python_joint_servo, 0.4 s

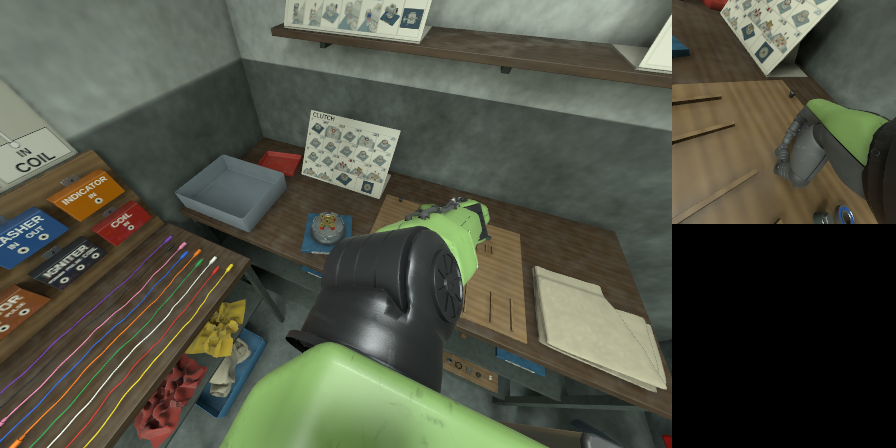R joints -41 54 19 39 99, -6 -728 21, 10 8 -99, 58 -81 0, 2, tips 18 34 106, 19 57 108, 6 44 66, -10 41 59. Torso joints 858. Base. Head -66 52. Camera 80 -69 756, 25 -56 -79, -91 -41 0
arm.servo_j([-0.715, 0.936, 0.329, 0.683, 1.733])
arm.gripper.move(0.002)
arm.move_thumb(0.018, 0.034, 0.106)
arm.move_index(0.019, 0.057, 0.108)
arm.move_middle(0.006, 0.044, 0.066)
arm.move_ring(-0.010, 0.041, 0.059)
torso.move(0.858)
base.move(0.000, 0.000, 0.000)
head.move(-1.153, 0.909)

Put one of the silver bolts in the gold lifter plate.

arm.servo_j([-0.709, 0.933, 0.327, 0.681, 1.728])
arm.gripper.move(0.000)
arm.move_thumb(0.018, 0.037, 0.105)
arm.move_index(0.019, 0.053, 0.105)
arm.move_middle(0.006, 0.045, 0.066)
torso.move(0.876)
